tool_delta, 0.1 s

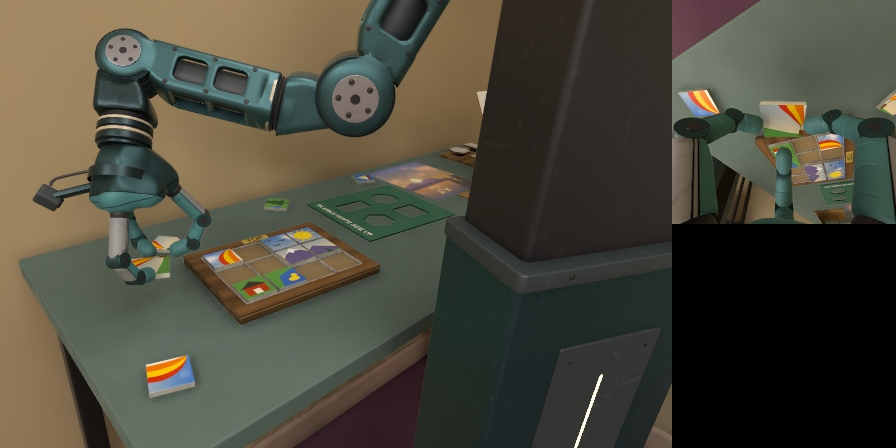R -206 306 529, 19 98 6, 19 -10 98, 41, tips 0 -35 139, 29 16 138, -17 10 132. Base. Camera 376, 2 42 91, 100 -4 0

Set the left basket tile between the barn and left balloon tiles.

R492509505503498518485t500511494i487493493m501500499 B500500500
